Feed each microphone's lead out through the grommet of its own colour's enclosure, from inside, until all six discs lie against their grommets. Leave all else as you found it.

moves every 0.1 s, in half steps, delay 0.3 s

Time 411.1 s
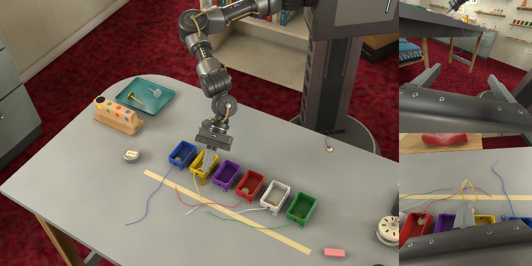C547 R482789473466561429407490536000e478726577 L668832522401513507507503600110e751772567

R501492502
R499492503
R498492501
R500490500
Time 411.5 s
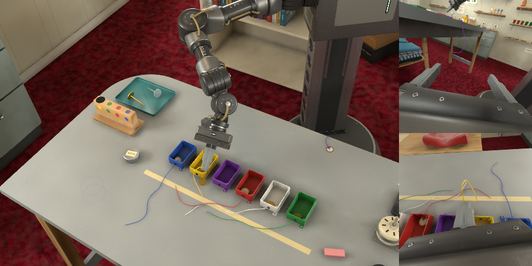C547 R482787473466561429407490536000e478725578 L668832522401513507507503600110e751772567

R500490500
R500490500
R500490500
R501488502
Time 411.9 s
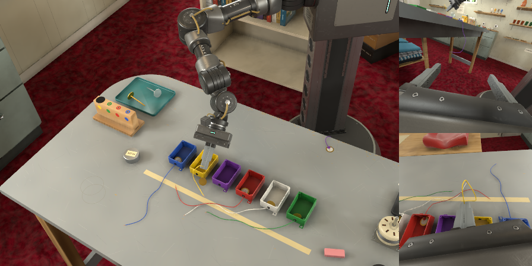C547 R482786473466561429407490536000e478725578 L668832522401513507507503600110e751772567

R501490502
R498490501
R498492501
R500490500
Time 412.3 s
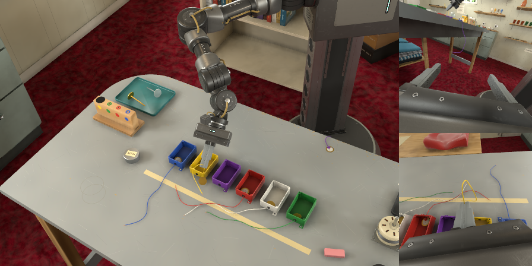C547 R482784473466561429407490536000e478725578 L668832522401513507507503600110e751772567

R501490502
R501490502
R499492503
R500490500
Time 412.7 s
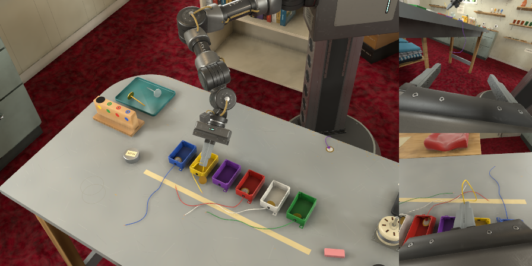C547 R481782473466561429407490536000e478724579 L668832522401513507507503600110e751772567

R500490500
R500490500
R499492503
R498492501
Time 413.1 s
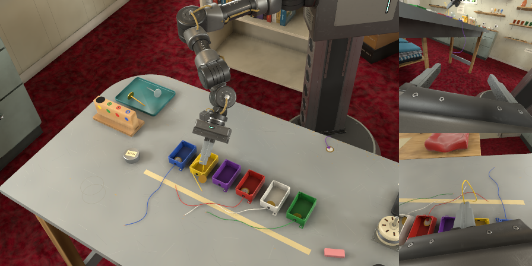C547 R481781473466561429407490536000e477724579 L668832522401513507507503600110e751772567

R498492501
R500492500
R501490502
R501490502
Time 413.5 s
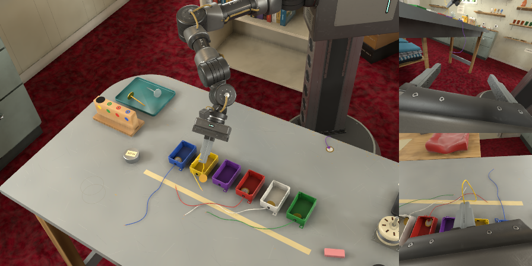C547 R481779473466561429407490536000e477723579 L668832522401513507507503600110e751772567

R498492501
R498492501
R498490501
R500490500
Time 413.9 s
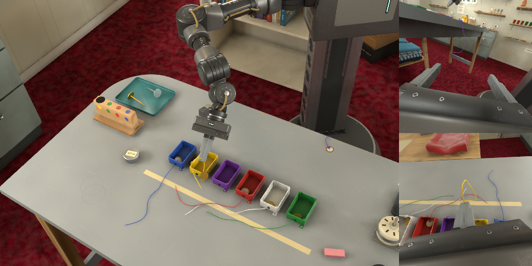C547 R481777474466561429407490536000e477723580 L668832522401513507507503600110e751772567

R500492500
R501492502
R499492503
R498490501
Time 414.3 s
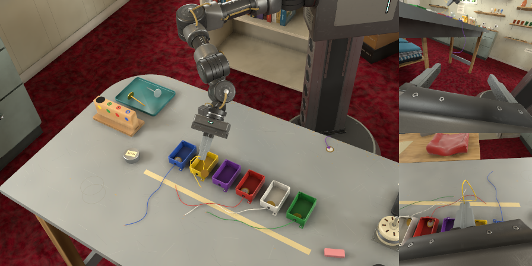C547 R481775474466561429407490536000e477722580 L668832522401513507507503600110e751772567

R498492501
R500494500
hold
hold
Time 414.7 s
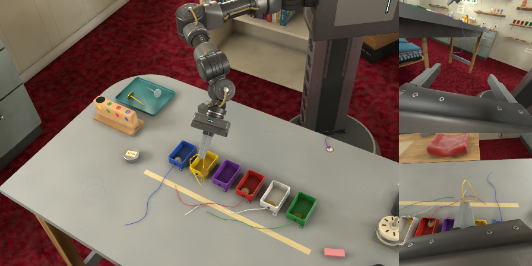C547 R481773474466561429407490536000e477722580 L668832522401513507507503600110e751772567

hold
hold
R511498517497504493500
R524496538495506483500
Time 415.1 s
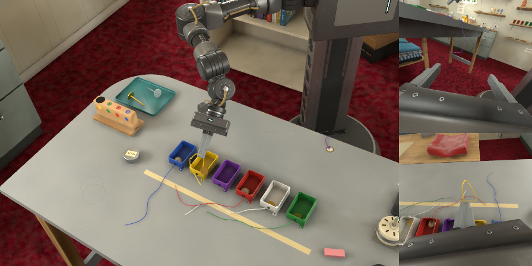C547 R481773474466561429407490536000e477722580 L668832522401513507507503600110e751772567

R537492560494510470500
R546492576493514462500
R553496584491516456500
R554506586492518454500
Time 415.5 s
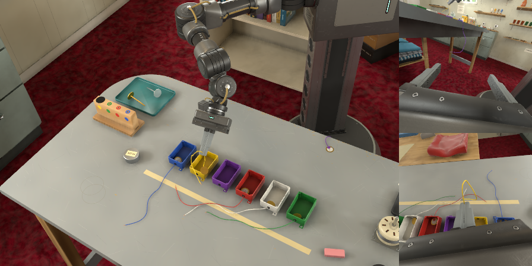C547 R483772477468562428408496538000e476721583 L668832522401513507507503600110e751772567

R552520582494520448500
R548532578495522444500
R547544574497522439500e489508575
R543550569498522441500e493510574
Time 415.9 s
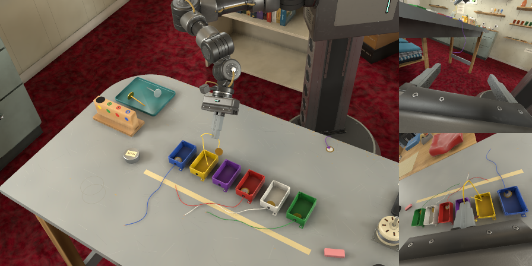C547 R493772494479565427416525547000e472721595 L668832522401513507507503600110e751772567

R540552562499520444500e499512567
R534552553500518451500
R520550533500512468500
R509548516500506485500
